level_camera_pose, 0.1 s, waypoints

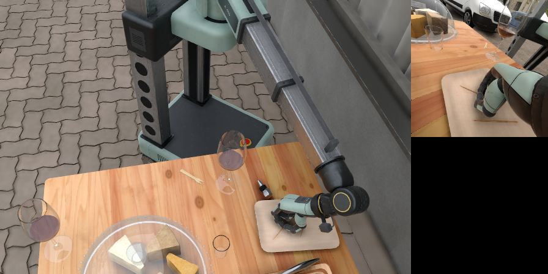R 236 1015 498, -17 97 -19, -75 0 66, 0, tips 18 38 106, 19 52 108, 6 44 67, -10 41 59. Camera 1014, 1 78 63, 100 -1 0
R559754374483597481425500566000t500500500i500500500m500500500r500500500

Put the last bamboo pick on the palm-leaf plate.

Rt500496500i499505500m500500502r500499502
